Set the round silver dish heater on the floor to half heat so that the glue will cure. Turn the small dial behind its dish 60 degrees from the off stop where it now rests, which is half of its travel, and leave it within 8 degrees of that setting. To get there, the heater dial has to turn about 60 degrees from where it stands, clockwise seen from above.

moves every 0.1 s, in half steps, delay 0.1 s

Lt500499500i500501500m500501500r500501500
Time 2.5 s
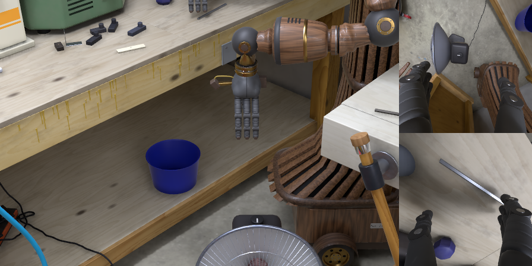C533 R490710791500600500498500400126t500425645i523574647m500574647r477574647e571679790 L522738641500600500502500600126t500576645i523426647m500426647r477426647e606667629

R500494500500500502500 L504510496500506500500t500491500i500509500m500509500r500509500
R498488500500500504500 L511530491500514500500t500488500i500512500m500512500r500512500
R496480500500500508500 L515550487500524500500t500489500i500511500m500511500r500511500
R496474500499500510500 L519566485500532500500t500491500i500511500m500511500r500511500
R496472500501500512500 L519578483500536500500t500493500i500511500m500511500r500511500
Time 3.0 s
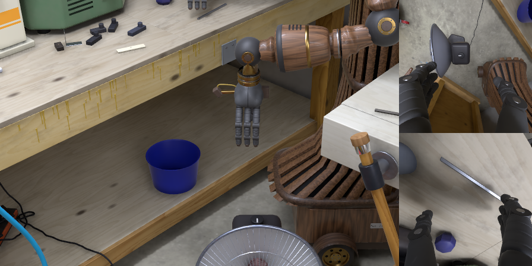C533 R489706791495600500498500400126t500425645i523574647m500574647r477574647e572679790 L525749638500600500519500598105t500563645i523440647m500440647r477440647e607668631

R496470500501500512500 L517582483500536500500t500494500i500511500m500511500r500511500
R496470500499500512500 L515584485500536502500t500494500i500511500m500511500r500511500
R496470500499500512500 L513586487500536502500t500493499i500511500m500511500r500511500
R498470500501500512500 L513588491500536500500t500492499i500511500m500511500r500511500
R500470500501500512500 L510592493500536500500t500491500i500504500m500504500r500504500
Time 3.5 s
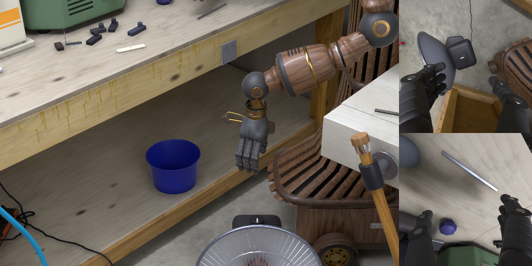C533 R488697791483599500498500400126t500425645i523574647m500574647r477574647e573680789 L529772634500600500551499586078t500553645i523457647m500457647r477457647e603672638

R500468500499500512500 L508596492500536502500t500490500i500505500m500505500r500505500
R500468500499500512500 L504596494498538502500t500490500i500504500m500504500r500504500
R500470500499500510500 L504586496498532500500t500490500
R500474500501500510500 L504568500500524500500t500495499i500504499m500504499r500504499
R500478502502500508500 L502546500500516500500i500501500m500501500r500501500
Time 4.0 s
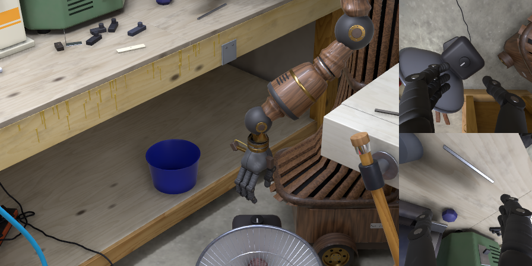C533 R487689791472596501498500400126t500425645i523574647m500574647r477574647e575680789 L530797633500600500575500566061t500541645i523463647m500463647r477463647e589677646

R502484500500500506500 L500526500500510500500t500494500i500503500m500503500r500503500
R502488500500500504500 L500510498t500498500i500499500m500499500r500499500
R500496500
Li500499500m500499500r500499500
hold
hold
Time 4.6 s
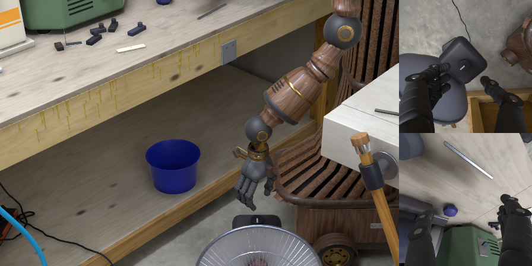C533 R487687791470595501498500400126t500425645i523574647m500574647r477574647e576680789 L530800633500600500578500563058t500538645i523463647m500463647r477463647e585677647

R502504500 L500504500
R502518500e500518500 L500518500e502518500
R500534500e498536502 L500534500e504538500
R500546500e500544502 L502546500e500546502
R500550500e506542500 L500552500e490542503
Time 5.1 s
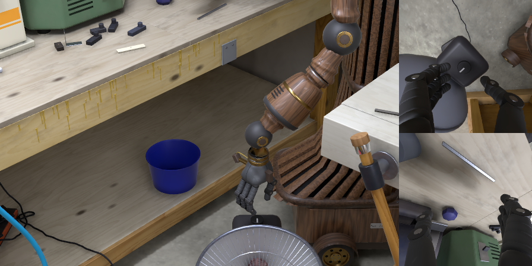C533 R487692791470595501498500400126t500425645i523574647m500574647r477574647e576684789 L530806633500600500578500563058t500538645i523463647m500463647r477463647e584681648

R500550500e506542500 L500550502e490542503
R500542500e502542500 L500542500e500542502
R500536500e498542500 L500536500e506542500
R500528500e492540500 L500528500e516540497
Re492526500 L500514500e516526497
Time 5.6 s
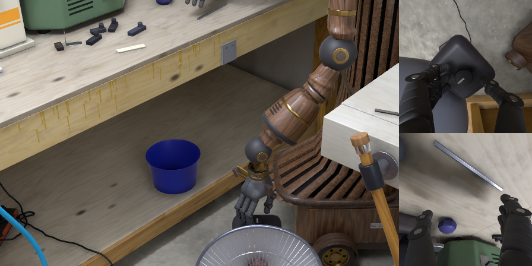C533 R487705791470595501498500400126t500425645i523574647m500574647r477574647e577696789 L530818633500600500578500563058t500538645i523463647m500463647r477463647e583693648

Le508508498
hold
R502502500
hold
Lt500497500i500503500m500503500r500503500
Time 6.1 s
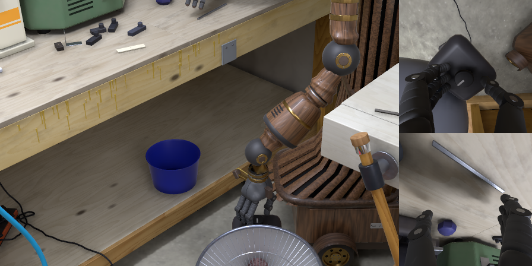C533 R487706791470595501498500400126t500425645i523574647m500574647r477574647e576699789 L530819633500600500578500563058t500538645i523463647m500463647r477463647e585696647

Lt500488500i500512500m500512500r500512500
L500502498i500512500m500512500r500512500
Lt500488500i500512500m500512500r500512500
Lt500499500i500499500m500500499r500499500
Lt500498499i500499499m500501499r500499499
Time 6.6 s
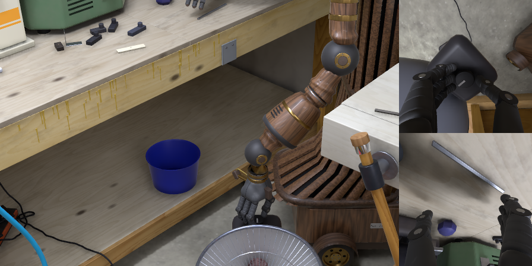C533 R487706791470595501498500400126t500425645i523574647m500574647r477574647e576699789 L530819633500600500578500563038t500528645i523474647m500472647r477474647e584696647

Lt500493497i500501499m500504498r500501499
Lt500488495i500505498m500507498r500505498
Lt500490497
Lt500489497i500506499m500511498r500506499
L500500500500502500500m500512498
L498500498500514500500i500504500r500504500
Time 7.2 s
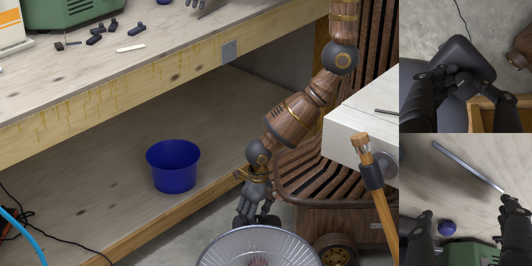C533 R487706791470595501498500400126t500425645i523574647m500574647r477574647e576699789 L530819633500600500578500563034t500523643i523479645m500472646r477479645e584696647

L498500498500528500500i500503500m500513498r500503500
L500500498500548502500t500490497m500514497
L500500498500564502500t500489497i500502500r500502500
L500500498500574500500t500488497m500514497
L498500498500576500500
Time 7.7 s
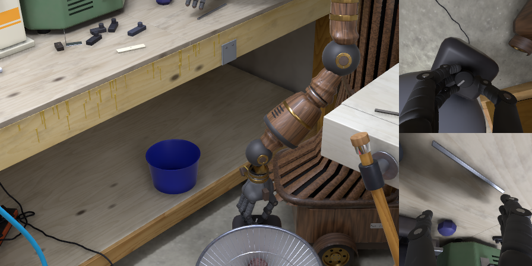C533 R487706791470595501498500400126t500425645i523574647m500574647r477574647e576699789 L530819633500600500594500533033t500523643i523483645m500472647r477482645e585696647

L498500498500572500500
L498502498500566500500
L498502498500554500500
L498500500500538502500
L498502500500520502500
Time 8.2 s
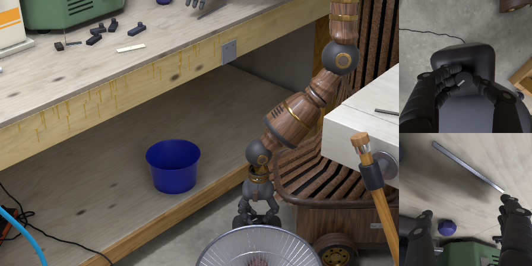C533 R487706791470595501498500400126t500425645i523574647m500574647r477574647e576699789 L531819632501600500596500471033t500523644i523484645m500472647r477483645e585696647

hold
L496502500500500500500
hold
Lt500490498i500501500m500512498r500502500
L498500500t500496499m500505499r500501500
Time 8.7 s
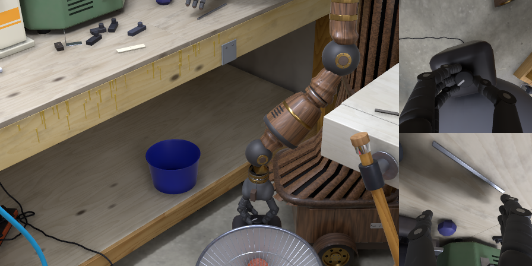C533 R487706791470595501498500400126t500425645i523574647m500574647r477574647e576699789 L531819632500600500592500462033t500523644i523484645m500472647r477483645e585696647

L498496500t500501500i500499500m500499500r500499500
L498492500t500502500i500497500m500498500r500497500
L496482500t500503500i500495500m500497500r500496500
L490460503t500504500i500495500m500495500r500495500
L482438507t500512500i500485501m500489500r500485501
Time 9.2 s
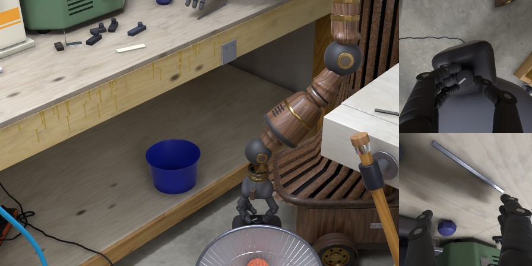C533 R487706791470595501498500400126t500425645i523574647m500574647r477574647e576699789 L530816632500600500593500462038t500526644i523481645m500470647r477480645e589696646

L457430516t500516500i500480501m500487499r500480501
L435434523i500482501m500492499
L431444522i500489501m500497500
L443456519t500504500r500496500
L465474512
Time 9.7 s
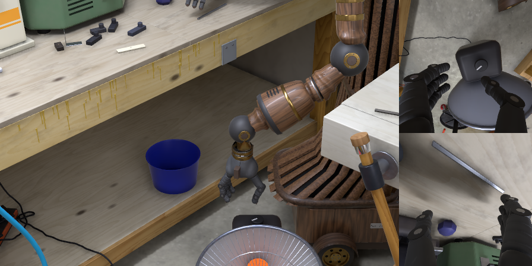C533 R487706791470595501498500400126t500425645i523574647m500574647r477574647e576699789 L517800636500600500593500462064t500540644i523461646m500458647r477461646e589696645

hold
hold
L500500500
hold
hold
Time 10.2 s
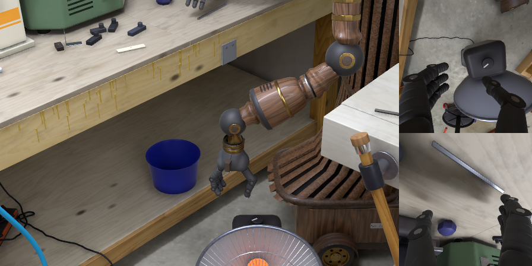C533 R487706791470595501498500400126t500425645i523574647m500574647r477574647e576699789 L513797638500600500593500462065t500542644i523460647m500459647r477460646e587696646

hold
hold
hold
hold
hold
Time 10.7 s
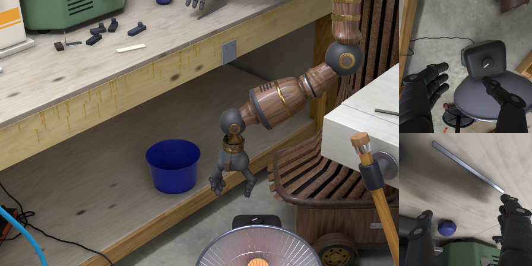C533 R487706791470595501498500400126t500425645i523574647m500574647r477574647e576699789 L513797638500600500593500462065t500542644i523460647m500459647r477460646e587696646

hold
hold
hold
hold
hold
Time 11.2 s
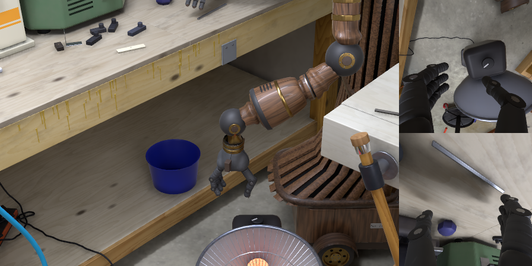C533 R487706791470595501498500400126t500425645i523574647m500574647r477574647e576699789 L513797638500600500593500462065t500542644i523460647m500459647r477460646e587696646

hold
hold
hold
hold
hold
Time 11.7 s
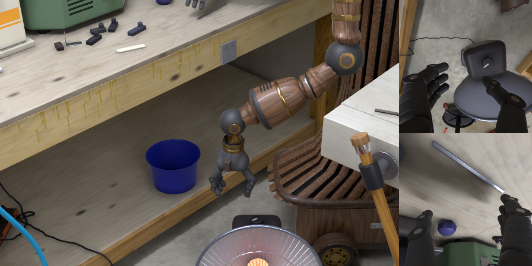C533 R487706791470595501498500400126t500425645i523574647m500574647r477574647e576699789 L513797638500600500593500462065t500542644i523460647m500459647r477460646e587696646

done
